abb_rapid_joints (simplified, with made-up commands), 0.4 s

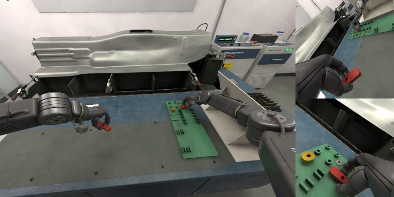R joints 77 34 -102 46 115 -28 -13, 706 -266 776, 4 18 -98, 97 23 8, 28, tips 12 19 104, 20 59 105, 5 59 105, -8 34 56, -18 33 50. L joints 111 72 -111 136 70 -54 41, 426 188 937, 0 0 -100, -86 50 0, 15, tips 13 -25 104, 20 -53 105, 6 -52 105, -8 -35 48, -18 -34 43. Torso joints 648. Base. Head 0 40. Camera 139 0 1328, 76 0 -65, 0 -100 0
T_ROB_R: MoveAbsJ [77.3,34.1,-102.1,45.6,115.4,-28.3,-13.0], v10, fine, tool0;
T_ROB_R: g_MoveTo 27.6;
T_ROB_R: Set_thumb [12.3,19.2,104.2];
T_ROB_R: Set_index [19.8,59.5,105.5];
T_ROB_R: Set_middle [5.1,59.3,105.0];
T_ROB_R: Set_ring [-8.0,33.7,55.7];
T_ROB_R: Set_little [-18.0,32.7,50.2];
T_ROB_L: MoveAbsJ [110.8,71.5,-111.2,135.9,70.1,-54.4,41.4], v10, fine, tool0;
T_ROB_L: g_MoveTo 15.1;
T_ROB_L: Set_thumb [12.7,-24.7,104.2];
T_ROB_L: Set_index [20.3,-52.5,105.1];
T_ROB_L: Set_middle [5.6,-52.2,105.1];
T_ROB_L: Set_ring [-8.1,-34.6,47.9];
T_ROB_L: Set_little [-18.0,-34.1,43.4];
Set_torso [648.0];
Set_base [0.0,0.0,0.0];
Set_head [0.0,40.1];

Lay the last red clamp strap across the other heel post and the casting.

T_ROB_R: MoveAbsJ [77.3,34.2,-102.2,45.8,115.2,-28.2,-12.8], v10, fine, tool0;
T_ROB_R: g_MoveTo 17.5;
T_ROB_R: Set_thumb [12.3,24.2,104.2];
T_ROB_R: Set_index [19.8,53.5,105.5];
T_ROB_R: Set_middle [5.1,54.3,105.0];
T_ROB_R: Set_ring [-8.1,33.5,54.9];
T_ROB_R: Set_little [-17.9,32.7,50.3];
T_ROB_L: MoveAbsJ [110.8,71.5,-111.2,135.9,70.1,-54.5,41.4], v10, fine, tool0;
T_ROB_L: g_MoveTo 0.3;
T_ROB_L: Set_thumb [14.4,-42.1,98.5];
T_ROB_L: Set_index [19.2,-45.3,102.9];
T_ROB_L: Set_middle [4.6,-43.8,101.2];
T_ROB_L: Set_ring [-8.2,-34.2,48.5];
T_ROB_L: Set_little [-17.7,-34.1,43.4];
Set_head [0.1,40.1];
